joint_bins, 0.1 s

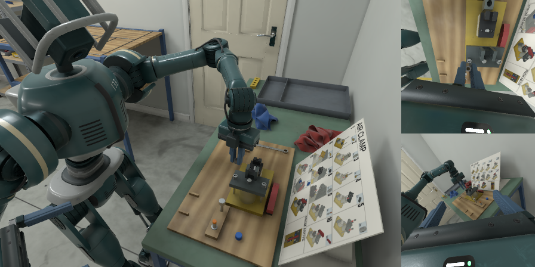R joints -21 30 59 134 -56 79 -24, 293 -302 1149, 57 82 -7, 77 -57 -30, 110. L joints 103 32 -101 96 -79 85 140, 474 124 1028, 0 0 -100, 98 -21 0, 12. Torso joints 429. Base. Camera 600 -424 1542, -33 73 -60, 92 39 -3

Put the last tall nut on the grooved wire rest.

128 128 128 128 128 128 128 255 127 132 127 120 128 128 131 0 128 128 128 128
